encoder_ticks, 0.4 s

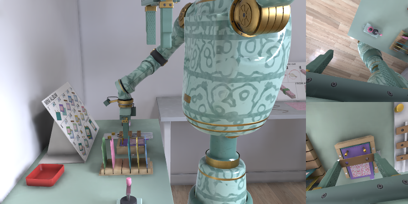R joints 22 56 -57 108 73 -87 -96, 319 -303 865, 1 0 -100, -20 -98 0, 79. L joints -3 140 11 122 159 -80 53, 333 318 1292, 0 0 -100, 0 -100 0, 110. Torso joints 470. Base. Camera 495 935 1321, -23 -94 -25, -97 24 -1
2299,2683,1403,3277,2874,1053,959,79,2016,3642,2170,3438,3854,1136,2650,110,470,0,0,2048

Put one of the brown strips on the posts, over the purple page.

2312,2661,1404,3234,2877,1060,932,76,2017,3642,2170,3438,3854,1136,2650,110,470,0,0,2048
